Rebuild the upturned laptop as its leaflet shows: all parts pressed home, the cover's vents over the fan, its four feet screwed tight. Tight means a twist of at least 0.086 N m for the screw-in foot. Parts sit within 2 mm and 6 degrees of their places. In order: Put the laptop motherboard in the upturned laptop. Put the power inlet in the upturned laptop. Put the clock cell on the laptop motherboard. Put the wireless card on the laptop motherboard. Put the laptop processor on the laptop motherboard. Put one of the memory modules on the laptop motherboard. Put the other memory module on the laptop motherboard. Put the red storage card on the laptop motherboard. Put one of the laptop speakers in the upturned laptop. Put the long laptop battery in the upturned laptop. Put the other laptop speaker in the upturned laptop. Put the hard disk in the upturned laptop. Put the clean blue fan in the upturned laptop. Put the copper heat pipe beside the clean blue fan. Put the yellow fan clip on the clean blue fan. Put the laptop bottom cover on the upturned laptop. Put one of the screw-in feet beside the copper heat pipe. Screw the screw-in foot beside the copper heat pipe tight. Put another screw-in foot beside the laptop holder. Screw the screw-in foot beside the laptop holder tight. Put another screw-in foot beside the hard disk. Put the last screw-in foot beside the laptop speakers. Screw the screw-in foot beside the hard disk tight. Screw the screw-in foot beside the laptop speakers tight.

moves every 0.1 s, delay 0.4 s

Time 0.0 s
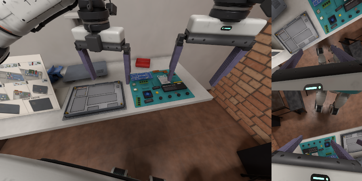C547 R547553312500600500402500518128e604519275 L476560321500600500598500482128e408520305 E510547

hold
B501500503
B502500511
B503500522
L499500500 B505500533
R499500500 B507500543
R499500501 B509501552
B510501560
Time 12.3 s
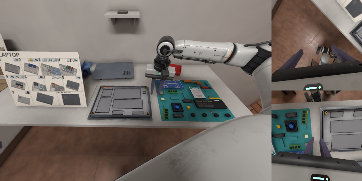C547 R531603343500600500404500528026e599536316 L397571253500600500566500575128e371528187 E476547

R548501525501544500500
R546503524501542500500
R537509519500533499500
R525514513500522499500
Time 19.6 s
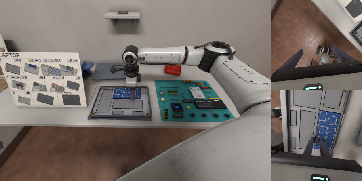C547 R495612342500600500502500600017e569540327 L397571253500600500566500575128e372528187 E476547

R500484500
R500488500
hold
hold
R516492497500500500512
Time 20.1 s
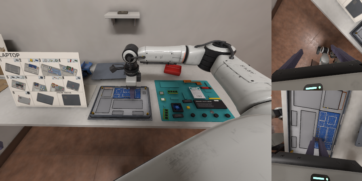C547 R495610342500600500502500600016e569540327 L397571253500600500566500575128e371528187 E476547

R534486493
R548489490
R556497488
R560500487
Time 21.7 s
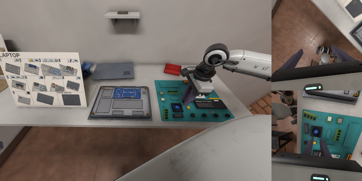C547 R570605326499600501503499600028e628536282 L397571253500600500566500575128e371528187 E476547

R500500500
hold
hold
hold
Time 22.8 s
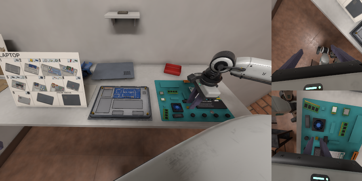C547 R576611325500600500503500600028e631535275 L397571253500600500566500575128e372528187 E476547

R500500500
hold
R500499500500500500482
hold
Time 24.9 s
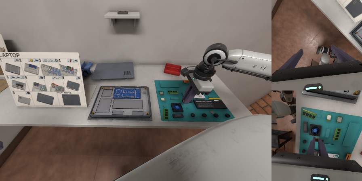C547 R566604330500600500501500600013e627536286 L397571253500600500566500575128e371528187 E476547

R443501525
R446502524
R456508519e461500520
R468514514
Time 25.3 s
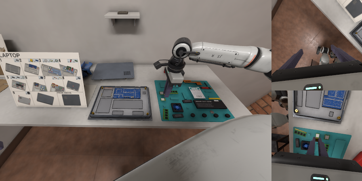C547 R541604340501600499501501600013e608536309 L397572253500600500566500575128e371529187 E476547

R484515508
R495514503
R501509501
hold
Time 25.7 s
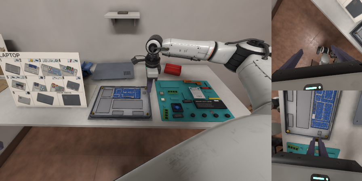C547 R518605350501600499501501600013e587536322 L397572253500600500566500575128e372529187 E476547

hold
hold
hold
R500500500
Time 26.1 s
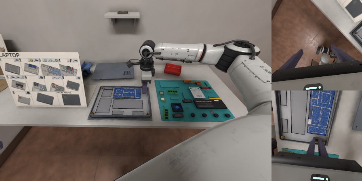C547 R514611352500600500501500600013e583538324 L397571253500600500566500575128e371529187 E476547

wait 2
R500501500
hold
R499502499
R499503499
R500504500
R500504500
hold
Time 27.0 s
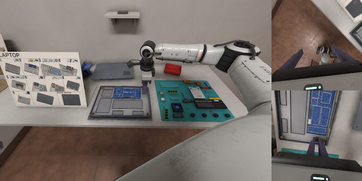C547 R514611352500600500501500600013e583538324 L397571253500600500566500575128e371529187 E476547

R500501500
hold
hold
R500501500500500500514
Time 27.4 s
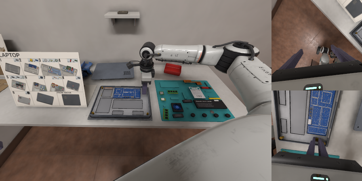C547 R514612352500600500501500600013e583539324 L397571253500600500566500575128e371529187 E476547

R500501500500500500504
hold
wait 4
R500490500
R500482500
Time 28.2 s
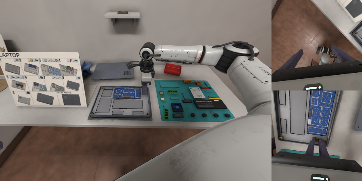C547 R514613352500600500501500600017e583539324 L397571253500600500566500575128e371529187 E476547

R500486500
hold
hold
hold
R517493494500495500517
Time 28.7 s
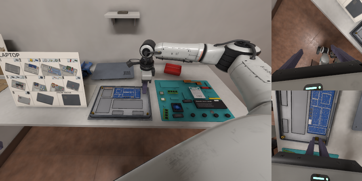C547 R514609352500600500501500600017e583538324 L397571253500600500566500575128e371529187 E476547

R535486488500489500500
R549489483500481500500
R557496480499474500500
R561500479499471500500
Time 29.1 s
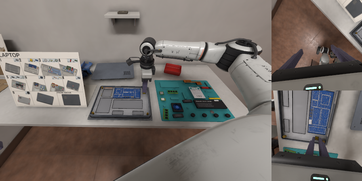C547 R514607351500600500500500600017e583537324 L397571253500600500566500575128e372529187 E476547

R562500478499470500500
R562500478499470499500
R561500479499470499500
R561501479500470499500
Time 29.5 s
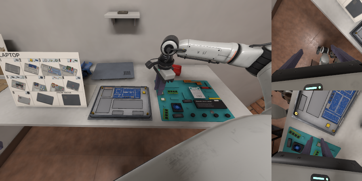C547 R537604344500600501469499595034e602536314 L397571253500600500566500575128e371529187 E476547

R562501478500470499500
R562500478499470499500
R561500478499470499500e517501443
R561502479499470499500e512502444
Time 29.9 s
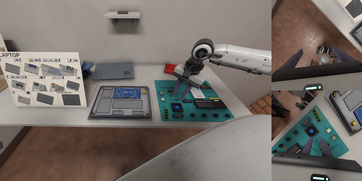C547 R564604335499600501430499572034e623536293 L397571253500600500566500575128e371529187 E476547

R558505480499471499500e507501450
R546515484500476499500e503500465
R530524489500482499500
R515517495500490499500
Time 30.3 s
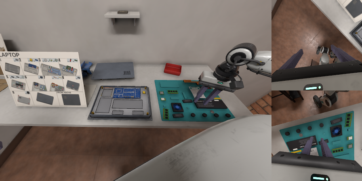C547 R591603325500600501406499534034e634535266 L397571253500600500566500575128e371528187 E476547

R505506499
hold
R500500500
hold
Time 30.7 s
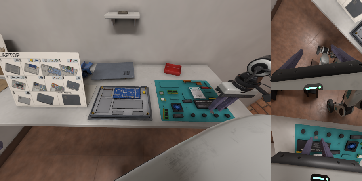C547 R608611319500600500400500502034e635535249 L397571253500600500566500575128e371529187 E476547

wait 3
R499507500
R499514501
R499514501
R499509500
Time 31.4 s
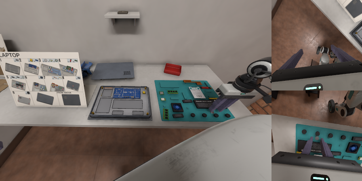C547 R608611319500600500400500501034e635535249 L397571253500600500566500575128e371529187 E476547

hold
hold
R501500500
hold
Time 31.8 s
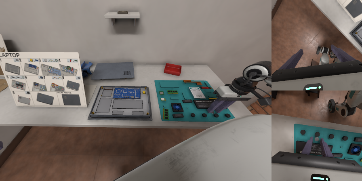C547 R608616319500600500400500501034e635535250 L397571253500600500566500575128e371529187 E476547

R500500500500500500483
hold
hold
hold
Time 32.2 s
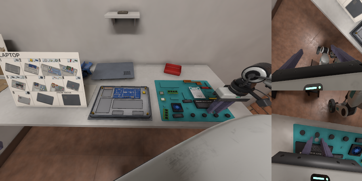C547 R608617319500600500400500501034e635535250 L397571253500600500566500575128e371529187 E476547

hold
hold
hold
R500500500500500500497
hold
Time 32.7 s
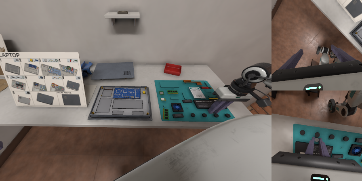C547 R608617319500600500400500501019e635535250 L397571253500600500566500575128e371529187 E476547

hold
R500490500
R498480500
R485474503500503500500e500504506
R469474507500507500500
R453482510499513500500
R440493512499520501500
R435499513500523500500
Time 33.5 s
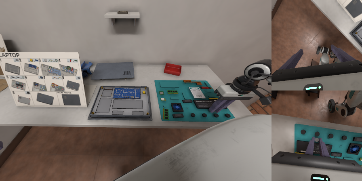C547 R608612319500600500400500501019e635534249 L397571253500600500566500575128e371529187 E476547

R434500513500524500500
R434500513500524501500
R434500514500525501500
R434500514500525501500e463501561
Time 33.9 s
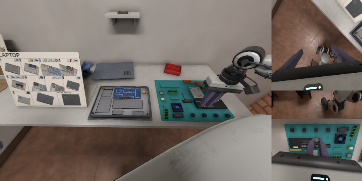C547 R589604323500600500402500521019e634535263 L397571253500600500566500575128e371529187 E476547

R434500513501524501500e457499556
R434500513501524501500e453498551
R434500514501524501500e448499545
R434500514501524501500e444500539
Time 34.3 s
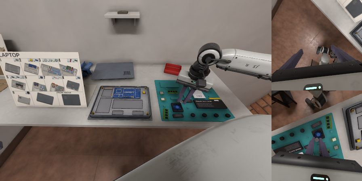C547 R560604328501600500416501554019e624536291 L397571253500600500566500575128e371529187 E476547

R434500514500524501500e441500533
R434500514500524501500
R434500514501525501500
R435500514501525501500
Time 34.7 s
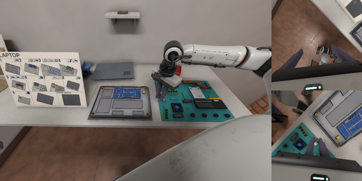C547 R531605334501600500441501581019e602536314 L397571253500600500566500575128e371529187 E476547

R437502514501523501500
R448508512501517501500
R462514509501511501500
R480514506501506501500
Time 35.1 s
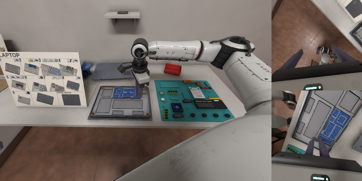C547 R501605340501600499474501596019e575536326 L397571253500600500566500575128e371529187 E476547

R494511504
R501506503
R501502501501500501500
hold
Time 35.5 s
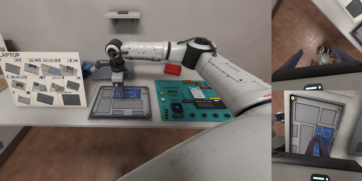C547 R479608344501600499500501600019e551538328 L397571253500600500566500575128e372529187 E476547

hold
R501500501
hold
hold
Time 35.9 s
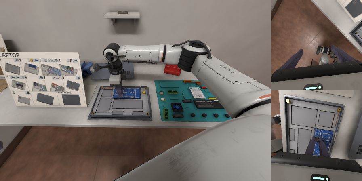C547 R477611345500600500502500600019e550539328 L397571253500600500566500575128e371529187 E476547

R501500501
hold
hold
hold
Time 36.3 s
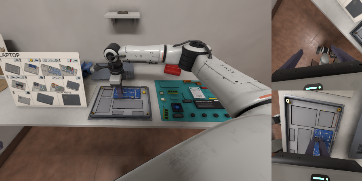C547 R477611345500600500502500600019e550539328 L397571253500600500566500575128e371529187 E476547

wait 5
R499500499
hold
hold
hold
hold
R500501499
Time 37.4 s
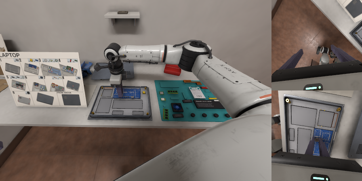C547 R477611345500600500502500600019e550539328 L397571253500600500566500575128e371529187 E476547

R500502499
R500503500
R500503500
R500503500
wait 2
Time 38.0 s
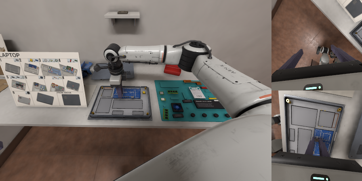C547 R477611345500600500502500600019e550540328 L397571253500600500566500575128e371529187 E476547

R500501500500500500504
hold
R500500500
R500497500
R500495500
R500496500
hold
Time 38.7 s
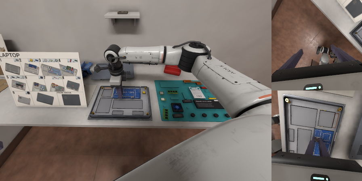C547 R477612345500600500502500600019e550540328 L397571253500600500566500575128e371529187 E476547

hold
hold
hold
R500500500500500500477
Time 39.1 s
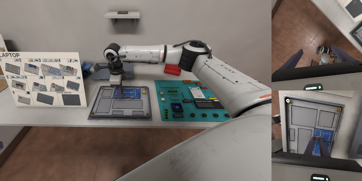C547 R477611345500600500502500600023e550539328 L397571253500600500566500575128e371529187 E476547

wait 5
R500501500
R499504500
R499507500
R500508500
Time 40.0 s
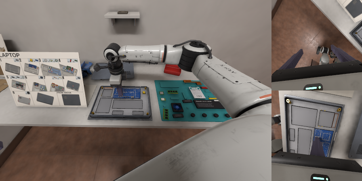C547 R477611345500600500502500600000e550539328 L397571253500600500566500575128e371529187 E476547

R500508500
hold
hold
R500496500
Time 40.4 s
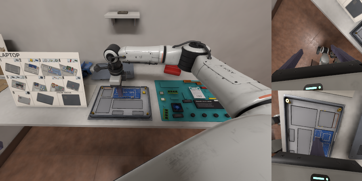C547 R477612345500600500502500600000e550540328 L397571253500600500566500575128e371529187 E476547

R500486500
R500486500
hold
hold
R500500500
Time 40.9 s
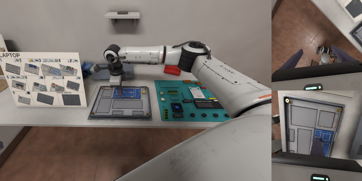C547 R477611345500600500502500600000e550540328 L397571253500600500566500575128e371529187 E476547

R503499500500500500536
R515492499
R530487498
R545490497
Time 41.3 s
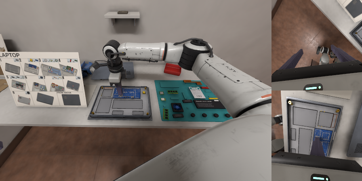C547 R477608345500600500502500600000e550538328 L397571253500600500566500575128e371529187 E476547

R556496496
R560499496
R560500495e555497487
R559500495e553496482
